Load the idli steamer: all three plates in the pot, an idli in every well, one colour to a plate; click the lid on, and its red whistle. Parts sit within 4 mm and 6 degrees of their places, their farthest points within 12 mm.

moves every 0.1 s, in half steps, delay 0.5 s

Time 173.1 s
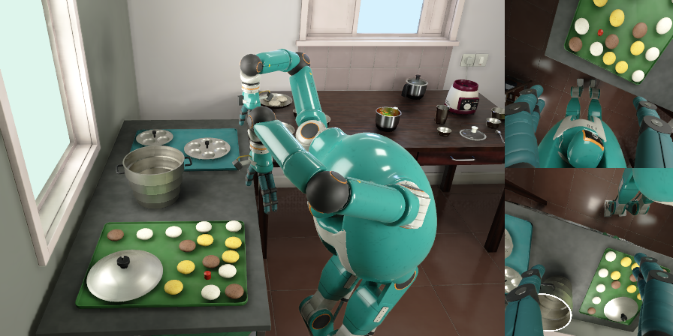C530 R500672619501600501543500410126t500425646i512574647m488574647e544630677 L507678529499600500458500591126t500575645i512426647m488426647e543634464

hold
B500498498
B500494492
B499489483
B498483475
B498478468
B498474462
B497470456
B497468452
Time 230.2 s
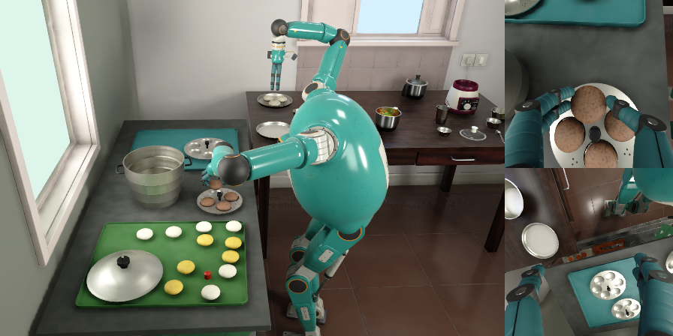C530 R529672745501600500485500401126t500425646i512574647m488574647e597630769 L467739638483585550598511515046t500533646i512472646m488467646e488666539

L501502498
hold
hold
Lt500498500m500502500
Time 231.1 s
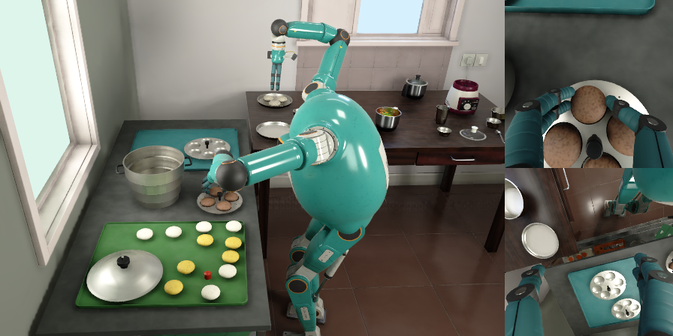C530 R529672745501600500485500401126t500425646i512574647m488574647e597630769 L467745639483585550598510515046t500532645i512472646m488467647e487670540

Lt500504500m500499500
Lt500504500m500501500
L498496499497500501500m500501500
L499482497496498500500t500503501
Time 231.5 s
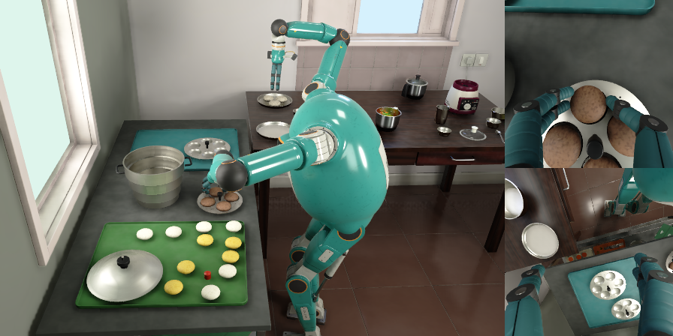C530 R529672745501600500485500401126t500425646i512574647m488574647e597630769 L467745639483585550598510515050t500534645i512469646m488464647e487670540

L503470495493494497500t500501500i500497500
L505468489486492491500t500499500e495466511
L504472486481488489500e489464519
L505478485476486489500
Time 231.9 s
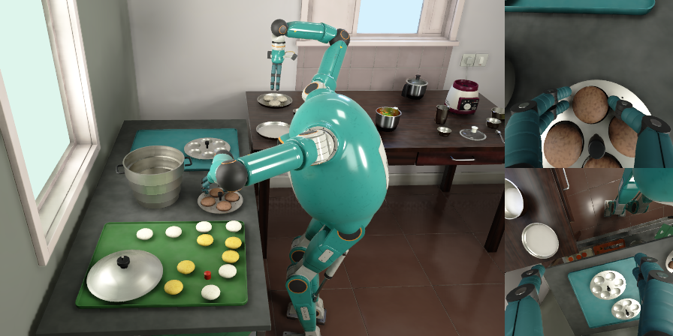C530 R529672745501600500485500401126t500425646i512574647m488574647e597630769 L467745639483585549598511515055t500538645i512467646m488463647e487670540

L506486483475484486500
L506488483475484486500
L507492481474484485500
L507494481474484485500
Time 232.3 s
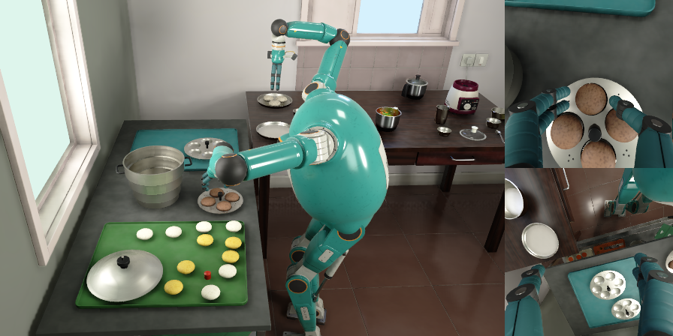C530 R529672745501600500485500401126t500425646i512574647m488574647e597630769 L467739636485590540598507521057t500538645i512465646m488463647e486664542

L506494483475484486500
L505494485476488489500
L503496488482490492500
L502498490487492494500
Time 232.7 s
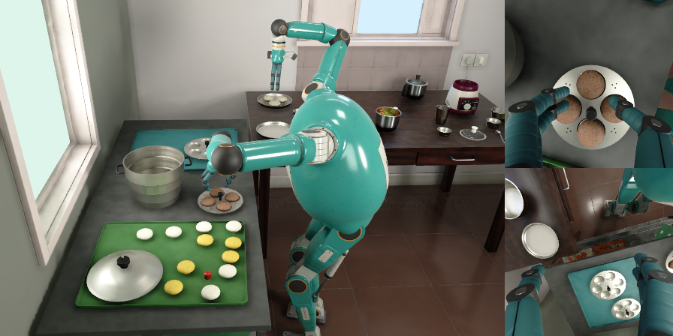C530 R529672745501600500485500401126t500425646i512574647m488574647e597630769 L469736632491598520595502531057t500538645i512464646m488463647e482659548

L503498495493496497500
L501500498
hold
hold
